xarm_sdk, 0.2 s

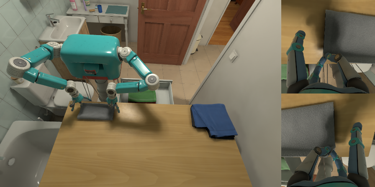R 344 -77 890, 11 10 -99, -76 -64 -15, 0, tips 0 1 121, 81 0 120, 0 15 121, -75 0 122. L 343 172 891, 11 -9 -99, 76 -63 14, 0, tips 0 -2 121, 76 0 121, 0 -15 121, -76 0 122. Base. Camera 884 376 1881, -57 2 -82, -3 100 4
right.set_servo_cartesian([343.6, -77.3, 890.4, -171.5, -0.1, -49.9])
right.set_gripper_position(1)
right.move_thumb(0.0, 1.1, 120.9)
right.move_index(80.8, 0.0, 120.1)
right.move_middle(0.0, 14.7, 120.8)
right.move_ring(-74.9, 0.0, 121.7)
left.set_servo_cartesian([342.8, 171.9, 890.9, 171.8, -0.3, 50.6])
left.set_gripper_position(0)
left.move_thumb(0.0, -1.7, 120.9)
left.move_index(76.1, 0.0, 121.4)
left.move_middle(0.0, -15.1, 121.2)
left.move_ring(-75.7, 0.0, 121.8)
base.move(0.0, 0.0, 0.0)

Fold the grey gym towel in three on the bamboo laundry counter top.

right.set_servo_cartesian([338.8, -79.3, 880.7, -170.9, 0.0, -48.4])
right.set_gripper_position(0)
right.move_thumb(0.0, 23.0, 101.4)
right.move_index(85.3, 0.0, 116.8)
right.move_middle(0.0, -17.5, 96.8)
right.move_ring(-74.7, 0.0, 121.8)
left.set_servo_cartesian([338.3, 173.3, 881.6, 171.3, -0.3, 48.6])
left.move_thumb(0.0, -23.9, 102.2)
left.move_index(75.7, 0.0, 121.6)
left.move_middle(0.0, 17.6, 96.1)
left.move_ring(-75.4, 0.0, 121.5)
base.move(0.2, 0.0, 0.0)
